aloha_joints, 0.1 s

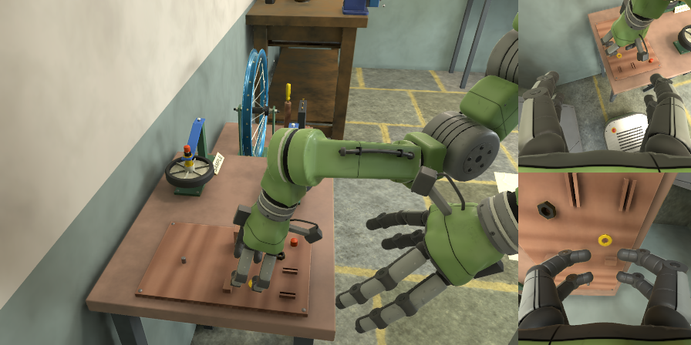R joints -31 2 28 76 26 -107 -34, 528 30 804, 33 4 -94, -13 99 0, 33, tips 18 -25 131, 18 24 131, -18 25 131, -18 -25 131. L joints -14 -67 36 141 22 -77 108, 341 134 957, 69 -17 -70, -28 -96 -5, 126, tips 18 74 147, 18 -74 147, -18 -74 147, -18 74 147. Torso joints 702. Base. Camera 420 490 1333, 14 -82 -56, -99 -17 -1
[-0.240, -1.167, 0.634, 2.467, 0.381, -1.346, 1.881, 1.00, 0.018, 0.074, 0.147, 0.018, -0.074, 0.147, -0.018, -0.074, 0.147, -0.018, 0.074, 0.147, -0.535, 0.033, 0.495, 1.321, 0.462, -1.865, -0.589, 0.26, 0.018, -0.025, 0.131, 0.018, 0.024, 0.131, -0.018, 0.025, 0.131, -0.018, -0.025, 0.131, 0.702, 0.000, 0.000, 0.000]

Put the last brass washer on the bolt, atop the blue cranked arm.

[-0.239, -1.167, 0.634, 2.467, 0.382, -1.346, 1.879, 1.00, 0.018, 0.074, 0.147, 0.018, -0.074, 0.147, -0.018, -0.074, 0.147, -0.018, 0.074, 0.147, -0.539, 0.036, 0.483, 1.314, 0.450, -1.841, -0.595, 0.26, 0.018, -0.025, 0.131, 0.018, 0.024, 0.131, -0.018, 0.025, 0.131, -0.018, -0.025, 0.131, 0.702, 0.000, 0.000, 0.000]
